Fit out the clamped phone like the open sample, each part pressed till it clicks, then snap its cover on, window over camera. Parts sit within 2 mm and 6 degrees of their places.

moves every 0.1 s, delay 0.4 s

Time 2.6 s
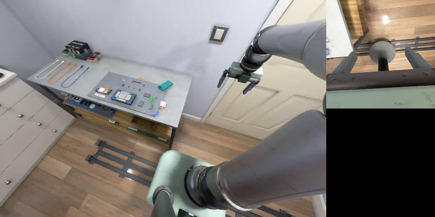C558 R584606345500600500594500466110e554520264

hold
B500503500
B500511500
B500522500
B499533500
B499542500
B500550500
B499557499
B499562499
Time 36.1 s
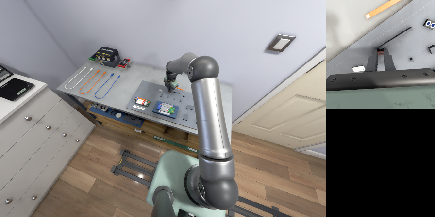C558 R514673400500600500567500426013e533565327

R502488477500470500500
R503494475500468500500
R503498475499468500500
R502499475500468500500
R502500476500467500500
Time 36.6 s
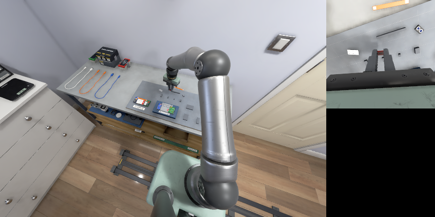C558 R514664395500600500588500452013e537557323

R502500476500466500500
R502500476499467500500
R502500476499467500500
R502500476500467500500
R502500476500468500500e515492491
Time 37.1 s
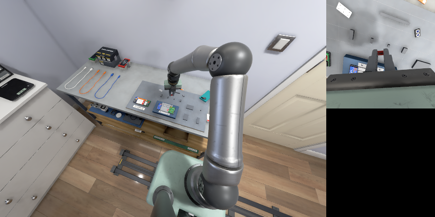C558 R516663381500600501599500513013e544548316

R502500474500468500500
R503501474500468500500
R502503474500471500500
R502505477499476500500
R501506484499483500500
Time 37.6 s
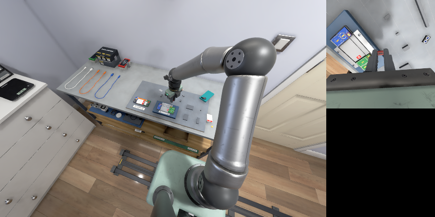C558 R517663367500600500573500569013e551543311

R500507491500490500500
R500505496500495500500
hold
R501500500
hold
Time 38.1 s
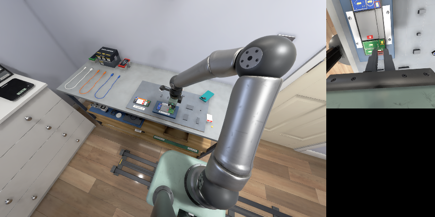C558 R518665356500600500536500593013e556540307

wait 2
R500502500
R500504500500501500500
R500504500
R500504500
R500505500
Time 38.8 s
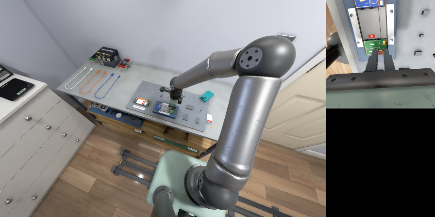C558 R518666355500600500533500594013e556541307

R500505500
R500505500
R500506500
R500508500
R500509500
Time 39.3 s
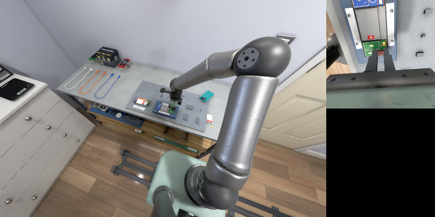C558 R518668355500600500534500594013e556542309

R500510499
hold
hold
R500505500
R500501500500500500510
R500500500500500500504
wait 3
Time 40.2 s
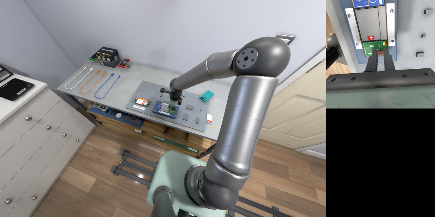C558 R518668355500600500534500594013e555542309

hold
R500495500
R501490501
R504488506500503500500
R508489512500508500500
R513492521500513500500
R518496527500518500504
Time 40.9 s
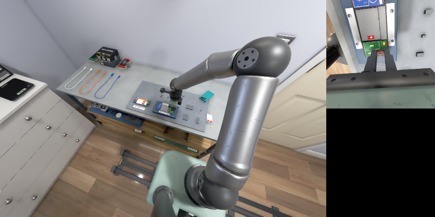C558 R518668355500600500534500594017e556541308

R519499531500522500500
R519500530500524500500
R519501530500524500500
R519501529500524499500
R519501530500525499500
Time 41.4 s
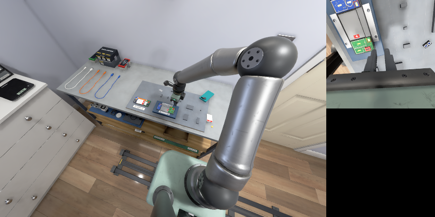C558 R524663364500600500551500586019e558542308

R519502530501524500500
R517508527501520500500
R514513521500516500500
R508514513500511500500
R504512506501507500500
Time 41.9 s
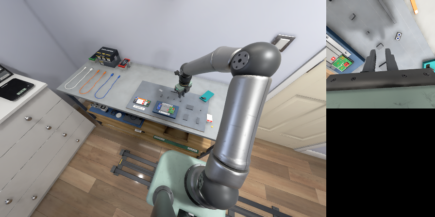C558 R534663380500600499584500554021e558548314

hold
R500502500
hold
hold
R500505500
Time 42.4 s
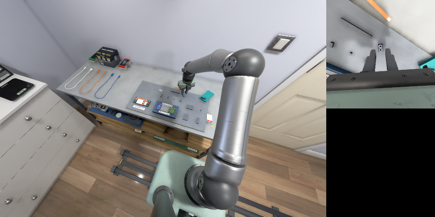C558 R540669390500600500596500529021e558555321

R500510500
R500512500
R500510500
R500507500
R500504500
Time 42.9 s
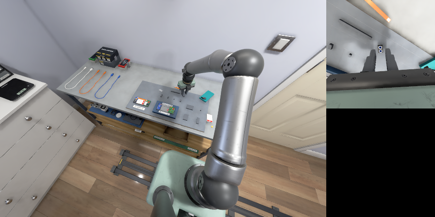C558 R540670390500600501596500529021e558555321

hold
hold
R500500500499500500479
hold
R500501500500500500500
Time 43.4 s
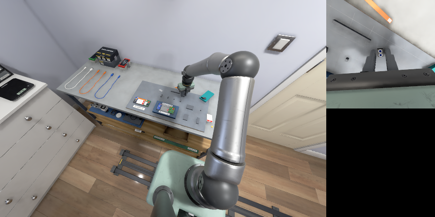C558 R540675390500600500596500529021e558558323

hold
hold
hold
R500495500e503499498
R500490500e503495496
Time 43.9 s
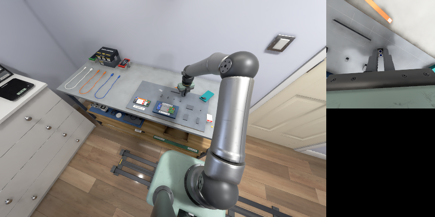C558 R540675390500600500596500529012e558558323

R499483499500502500500e500491493
R497478496500505500500e498486490
R491478485500509500500
R484482474500512500500
R479489466500514500500
R479496464500516500500
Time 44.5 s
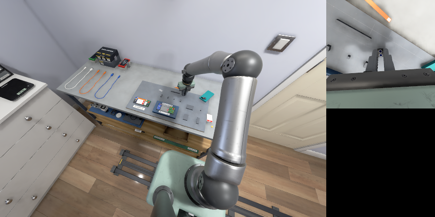C558 R540670390500600500596500527012e558556321

R478500463499517500500
R477500463499517500500
R478500463500517500500
R478500463500516500500
R480502465499513500500
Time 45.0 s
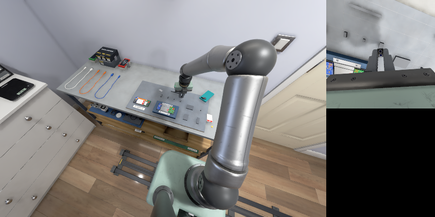C558 R532663376500600501600500504012e552544311

R482504470499511500500
R488506480500507500500
R493508489500504500500
R498505496
hold
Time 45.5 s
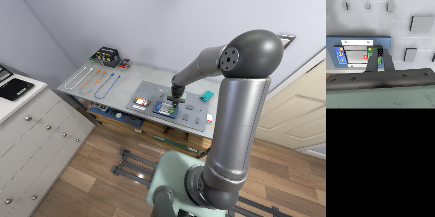C558 R520663356500600500597500474012e542535302

R500500500
hold
hold
hold
R500502500
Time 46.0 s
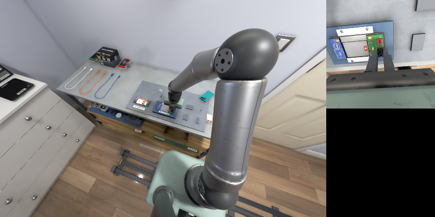C558 R516666350500600500594500467012e539535300

R500504500
R500504500
R500504500
R500505499
R500505499
R500505500
R500506500
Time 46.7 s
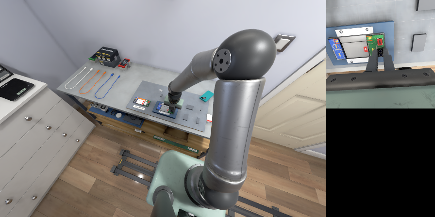C558 R516667350500600500594500467012e539535301

R500508499
R500509499
R500510499
hold
hold
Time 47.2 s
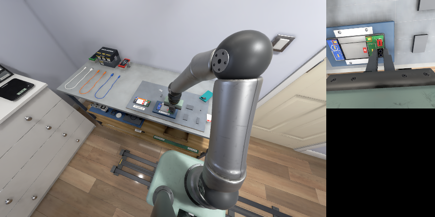C558 R516668350500600500594500467012e538536302

R500505500
R500501500499500500510
R500500500500500500504
R500498500
R500494500
R499491502
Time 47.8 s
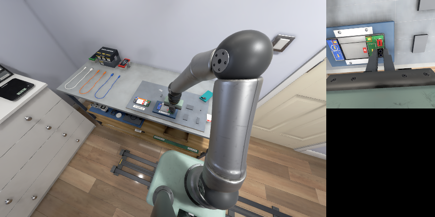C558 R516668350500600500594500467017e538536302

R497489508500501500500
R494489518500502500500
R488492531500505500500
R484497541500507500524
R483500547500508500500
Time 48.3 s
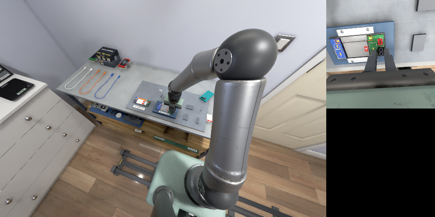C558 R516666350500600500594500467016e539535301

R482500547500509500500
R482500547500510500500e491526526
R482501547500511500500
R483501548501510500500
R482501546501509500500
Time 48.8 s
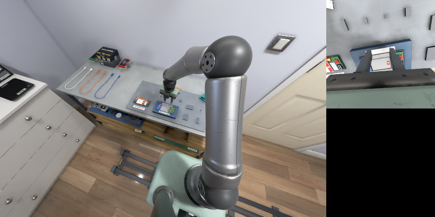C558 R508663370500600500590500456040e535541308

R484506542501508500500
R487512536501506500500
R492515522501504500500
R496514510501503501500
R499508503
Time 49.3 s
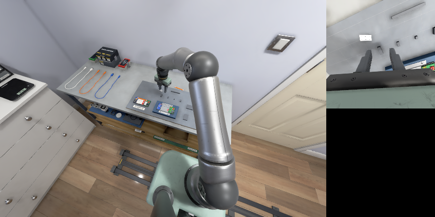C558 R498663396500600499580499440040e529558322

R500503501500500500500
hold
hold
hold
R500504500
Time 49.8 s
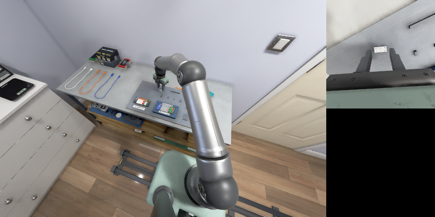C558 R496669404500600500576500435040e525570329

R499509499
R499512499
R500511500
R501508501
R500504500
R500501500
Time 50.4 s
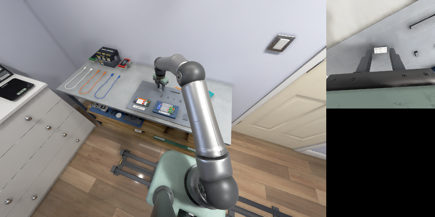C558 R495671404500600500576500435040e524571329

hold
R500500500500500500460
hold
R500500500
hold
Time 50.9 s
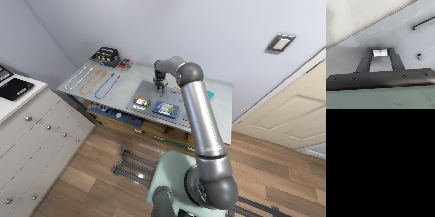C558 R495675404500600500576500435040e524573330

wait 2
R500495500
R500489500500501500500
R501482498500504500500
R502478495500508500500
R505478483500514500500
